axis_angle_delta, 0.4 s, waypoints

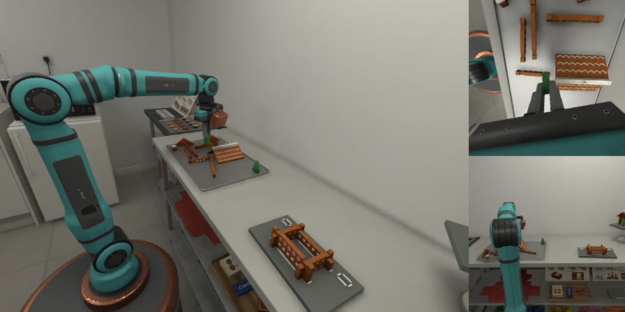R 550 -58 134, 0 1 -100, 100 -9 0, 11. Camera -132 -738 473, 73 54 -42, 62 -79 5

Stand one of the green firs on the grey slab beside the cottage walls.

position: -5.1 -15.7 -0.4; rotation: -0.05 0.01 -1.00 5.8; gripper: 0.0
